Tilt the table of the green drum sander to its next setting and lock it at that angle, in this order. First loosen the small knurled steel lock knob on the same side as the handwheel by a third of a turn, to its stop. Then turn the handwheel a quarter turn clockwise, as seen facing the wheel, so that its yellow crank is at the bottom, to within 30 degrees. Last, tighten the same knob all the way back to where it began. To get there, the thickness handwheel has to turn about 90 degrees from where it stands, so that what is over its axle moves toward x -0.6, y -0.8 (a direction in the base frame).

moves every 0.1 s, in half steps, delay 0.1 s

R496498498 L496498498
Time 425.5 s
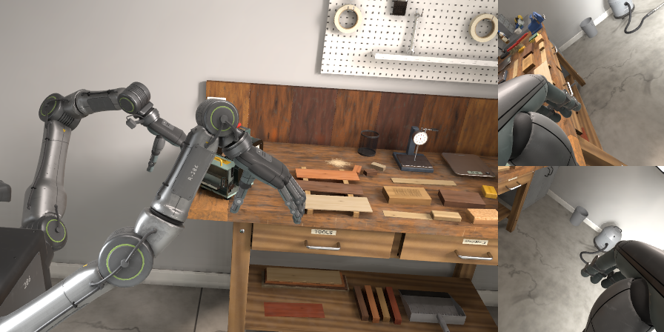C527 R519644487500600500600500498114t518487647i525624648m505625649r485625645l467623622e449653450 L451677593500600500400500502114t518513647i525376648m505376649r485375645l467377622e354651632

Lm500502500
Li498500500m500523498r500512501l500503501
Li495500500m500552482r500549492l502526508
Li494500499m502564454r502570465l507563495
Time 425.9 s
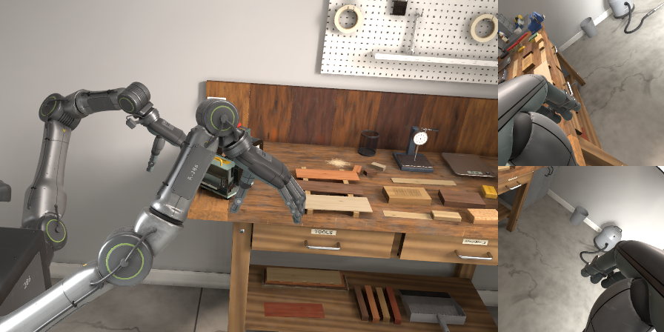C527 R519644487500600500600500498114t518487647i525624648m505625649r485625645l467623622e449653450 L451677593500600500400500502112t518513647i524376648m505390648r485382645l467380624e354651632

Li495500499m503547449r503560437l509572462
Lm502520463r503528444l505546445
Ll502513455
Lm500502492l500498484
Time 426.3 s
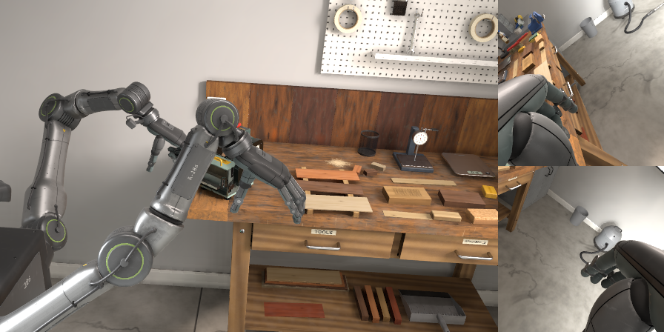C527 R519644487500600500600500498114t518487647i525624648m505625649r485625645l467623622e449653450 L451677593500600500400500502083t518513647i518376647m507448595r488452583l474455583e354651632

Lm500500495r500500498l501500498
Ll501500498
L499496498
R496494498 L499492498e503494501
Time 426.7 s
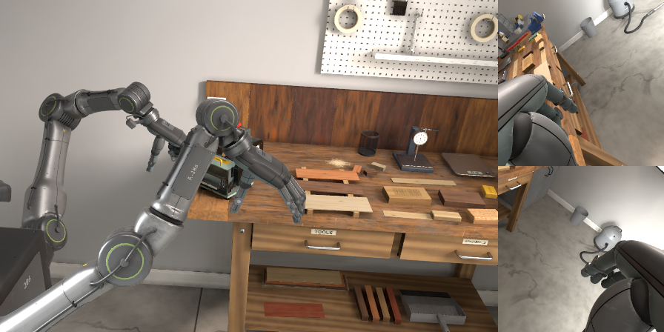C527 R519644487500600500600500498114t518487647i525624648m505625649r485625645l467623622e449653450 L451677593500600500400500502083t518513647i518376647m507448589r488452579l475454574e354651632

R495486496e499486503 L497484499l500500498e503488501
R495476496e499478503 L496476498e504480502
R496468498e499468503 L496468498e504472502
R498460497e499458503 L496458498e504460502
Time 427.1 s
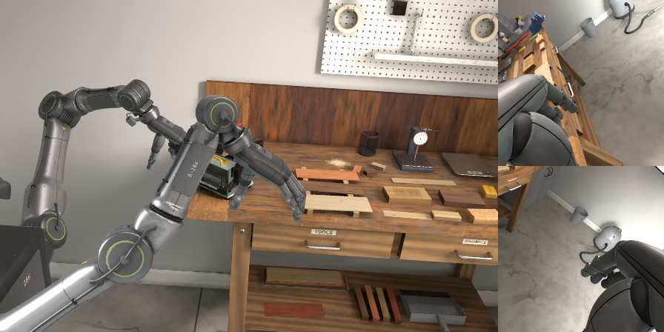C527 R519642487500600500600500498114t518487647i525624648m505625649r485625645l467623622e449651450 L451675594500600500400500502083t518513647i518376647m507448589r488452579l474453571e354649632

R498450497e499450503 L496450498e503452501
R496442498e495442503 L496442498e501444497
R496436498e489430504 L498434497e497434490
R496432498e484424504 L499430498e495428487
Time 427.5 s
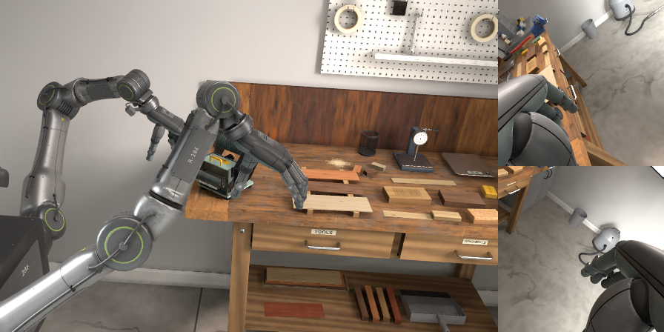C527 R519634487500600500600500498114t518487647i525624648m505625649r485625645l467623622e449643450 L451666593500600500400500502083t518513647i518376647m507448589r488452579l474453571e353641632

R495432496e487426505 L497432499e496430489
R495438496e493436504 L497440499e501440497
R496444498e499446503 L496444498e504448502
R499448498e501448502 L499446498e505450504
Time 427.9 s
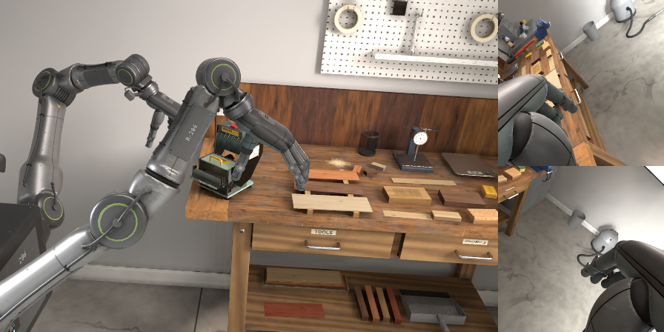C527 R519623487500600500600500498114t518487647i525624648m505625649r485625645l467623622e447631450 L451655594500600500400500502083t518513647i518376647m507448589r488452579l474453571e352629630

R497446499e499446503 L498444497e504446502
R495444496e499444503 L496442498e503446501
R495442496e495440503 L496440498e502442499
R495444496e498444504 L496444498e503446501
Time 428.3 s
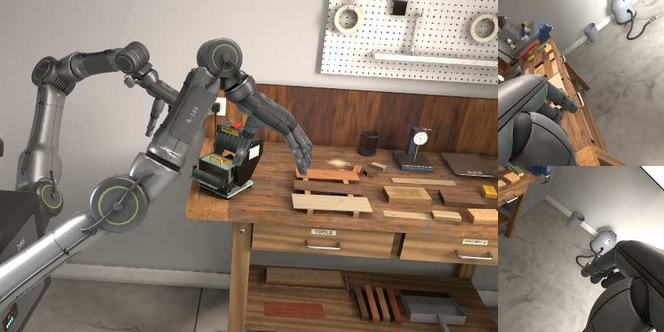C527 R519614487500600500600500498114t518487647i525624648m505625649r485625645l467623622e447622450 L451646593500600500400500502083t518513647i518376647m507448589r488452579l474453571e352620630

R496442498e495440503 L496444498e502444499
R496446498e498444504 L496446498e504448502
R496446498e499446503 L497446499e504448502
R495444496e498444504 L496442498e502444499
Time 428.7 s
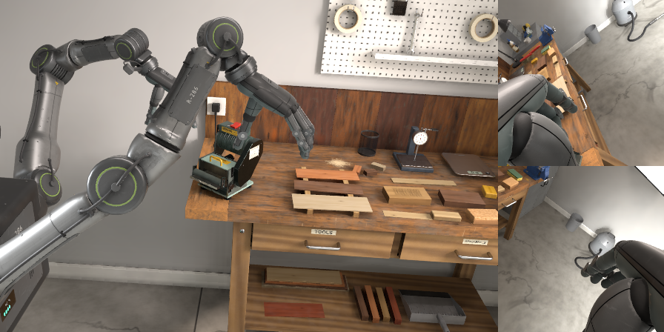C527 R519604487500600500600500498114t518487647i525624648m505625649r485625645l467623622e447613450 L451637593500600500400500502083t518513647i518376647m507448589r488452579l474453571e352611630

R495444496e499444503 L498444497e503444501
R495442496e497440502 L498440497e502442499
R495444496e499444503 L496444498e504446502
R496444498e495442503 L497442499e503444501
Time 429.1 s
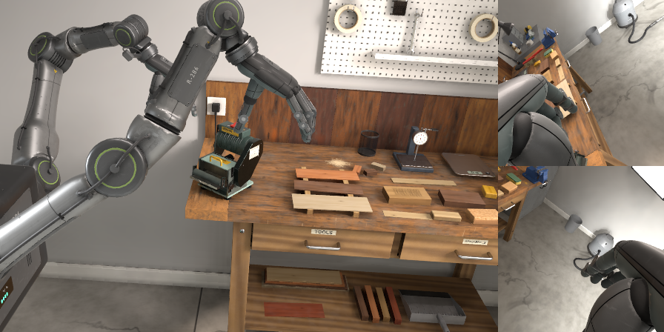C527 R519595487500600500600500498114t518487647i525624648m505625649r485625645l467623622e447604450 L452628593500600500400500502083t518513647i518376647m507448589r488452579l474453571e352602630

R496446498e498444504 L496444498e503448501
R496444498e495440503 L496442498e502444499
R495446496e499446503 L496444498e504448502
R495444496e498444504 L496444498e503446501
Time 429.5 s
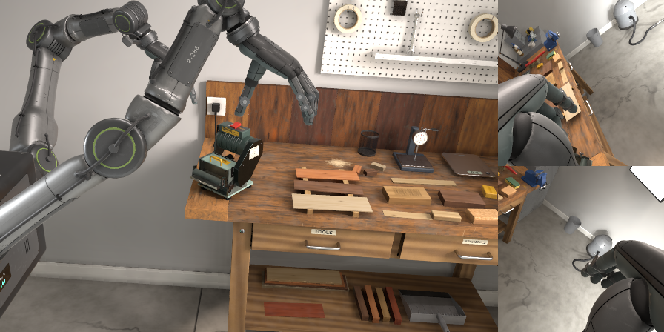C527 R519586487500600500600500498114t518487647i525624648m505625649r485625645l467623622e447594450 L451618594500600500400500502083t518513647i518376647m507448589r488452579l474453571e352593630

R495444496e498444504 L496444498e503446501
R496444498e496442505 L498444497e502444499
R496446498e498444504 L496444498e503446501
R495444496e495442503 L496442498e502444499
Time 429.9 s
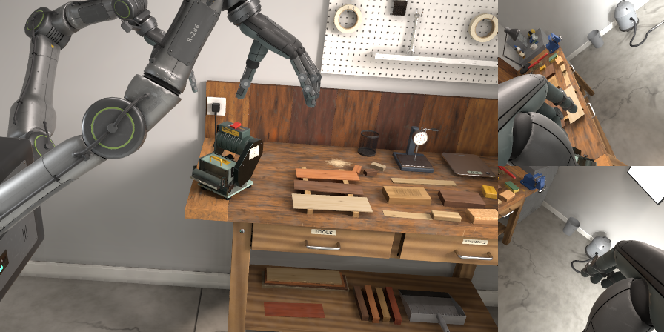C527 R519576487500600500600500498114t518487647i525624648m505625649r485625645l467623622e447585450 L452609593500600500400500502083t518513647i518376647m507448589r488452579l474453571e352583630

R495446496e498446504 L496444498e503448501
R495446496e498444504 L496444498e503448501
R495448496e499448503 L496448498e505450502
R495448496e498446504 L496446498e504448500
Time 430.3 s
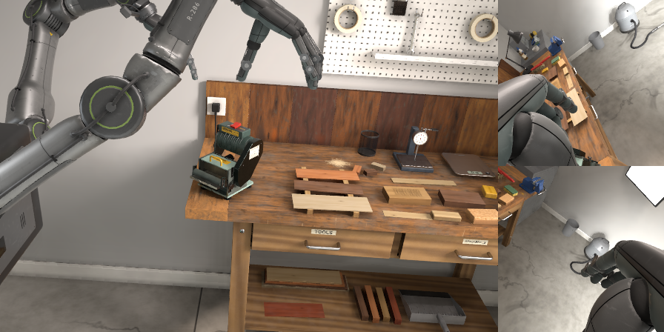C527 R519567487500600500600500498114t518487647i525624648m505625649r485625645l467623622e447576450 L451600593500600500400500502083t518513647i518376647m507448589r488452579l474453571e352574630

R496448498e498446504 L496448498e505448502
R496446498e498446504 L496446498e505448502
R495448496e502450503 L496448498e507452505
R495454496e507460501 L496452498e510458510
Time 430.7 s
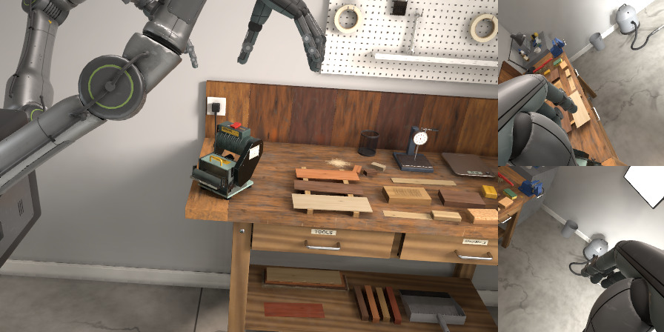C527 R519559487500600500600500498114t518487647i525624648m505625649r485625645l467623622e448568450 L451591594500600500400500502083t518513647i518376647m507448589r488452579l474453571e352566631

R495462496e510468501 L496460498e511468512
R496472498e504474502 L498470497e509474508
R495480496e499478503 L498480497e506482503
L496488498
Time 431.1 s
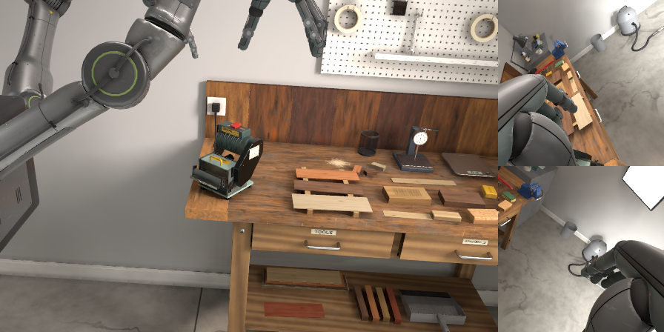C527 R519553487500600500600500498114t518487647i525624648m505625649r485625645l467623622e450562450 L452585593500600500400500502083t518513647i518376647m507448589r488452579l474453571e354560632

hold
hold
hold
hold
hold
